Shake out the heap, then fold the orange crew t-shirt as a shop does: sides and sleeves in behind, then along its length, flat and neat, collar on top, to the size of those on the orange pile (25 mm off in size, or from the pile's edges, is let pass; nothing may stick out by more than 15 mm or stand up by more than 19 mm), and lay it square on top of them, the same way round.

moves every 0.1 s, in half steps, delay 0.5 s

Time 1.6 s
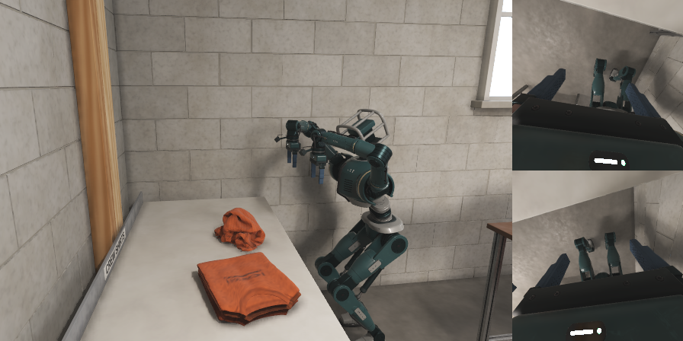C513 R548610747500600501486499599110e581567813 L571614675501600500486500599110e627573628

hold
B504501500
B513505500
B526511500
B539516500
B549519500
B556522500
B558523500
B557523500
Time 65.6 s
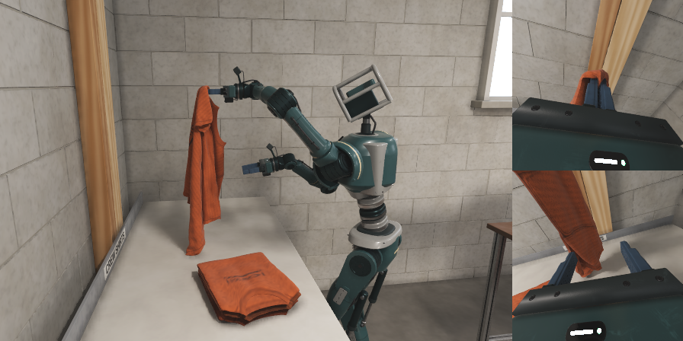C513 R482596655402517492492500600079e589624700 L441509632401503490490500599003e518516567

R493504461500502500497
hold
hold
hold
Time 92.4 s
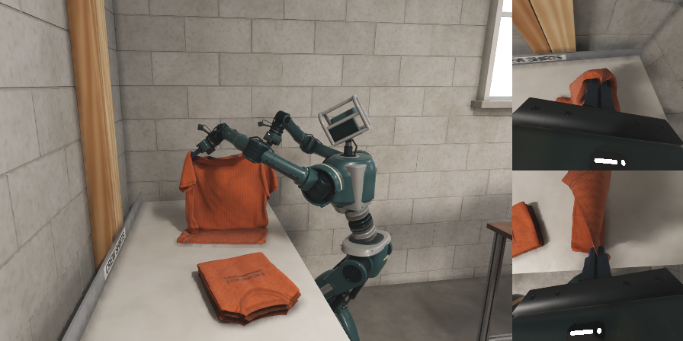C513 R505589697454588487472500596003e571582753 L416589687423561517521500598003e496565613

hold
hold
hold
hold
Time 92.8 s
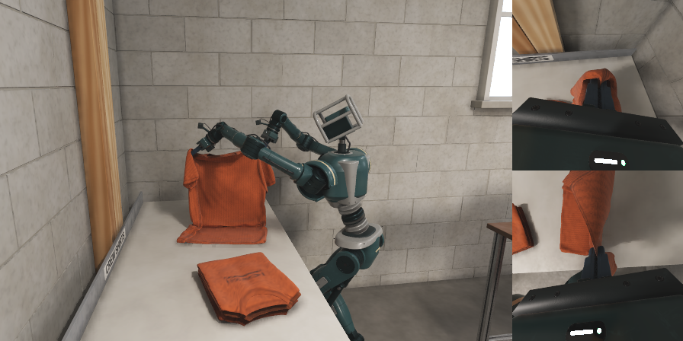C513 R502590715454588487472500596003e568582771 L414589705423562516521500598003e493565631

hold
hold
hold
hold
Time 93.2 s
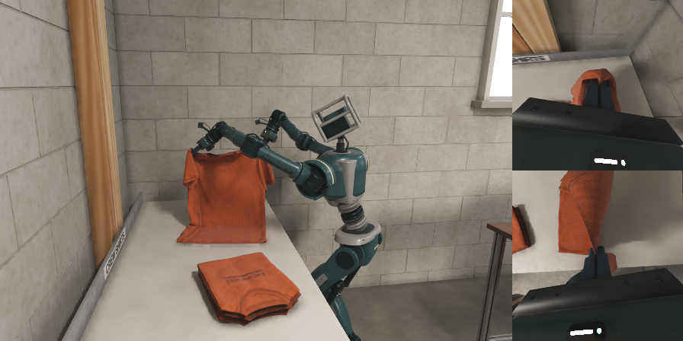C513 R502590718454588487472500596003e568582774 L413589708423561517521500598003e493565635

R500504500 L500504500
R500516500e500516500 L500514500e500514500
R500530500e500530500 L500530500e500532500
R500542500e500542500 L500544500e500542500
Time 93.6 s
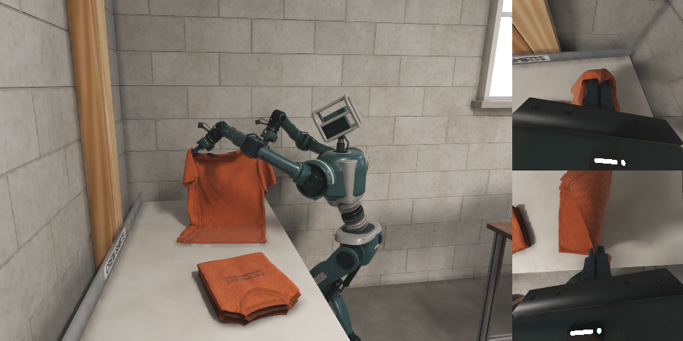C513 R502590718454588487472500596003e568582774 L414589708423561517521500598003e493565635

R500552500e499548503 L500552500e499546498
R500552500e499550503 L500550500e499546498
R500544500e500544500 L500544500e500544500
R500542500e500544500 L500544500e500544500
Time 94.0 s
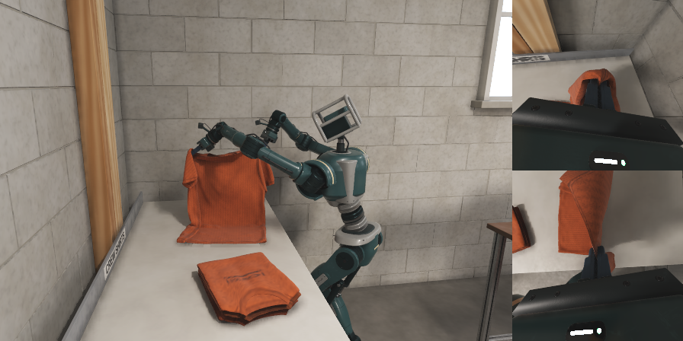C513 R502591718454588487472500596003e568583774 L414590708423561517521500598003e493566634

R502542499e500542500 L500540500e500542500
R500542500e500542500 L500542500e500542500
R500540500e500542500 L499540498e500542500
R500542500e500542500 L500542500e500544500
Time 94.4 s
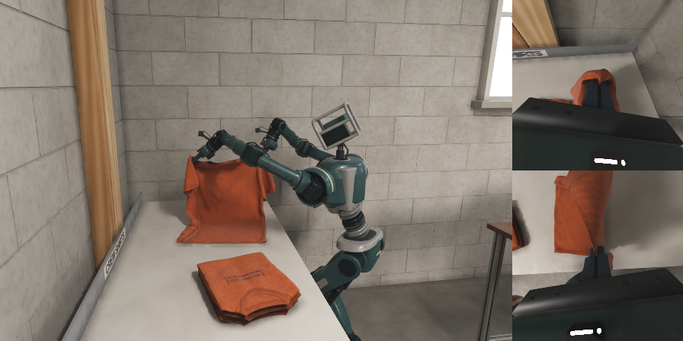C513 R502601718454588487472500596003e568593775 L414601708423561517521500598003e493576634

R500540500e500542500 L500540500e500542500
R500532500e501536497 L500534500e501540502
R500518500e501522497 L500518500e502528504
hold
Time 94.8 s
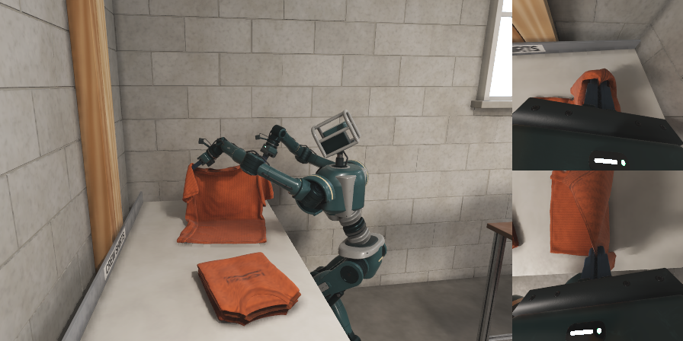C513 R502610718454588487472500596003e568602775 L414610708423561517521500598003e493585634

hold
hold
hold
hold
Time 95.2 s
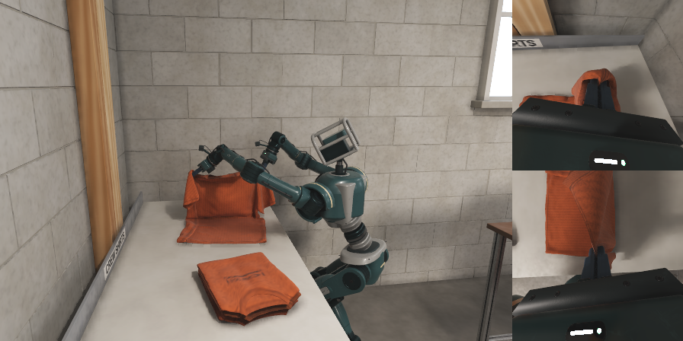C513 R502619718454588487472500596003e568611775 L414618708423561517521500598003e493594634

hold
hold
hold
hold
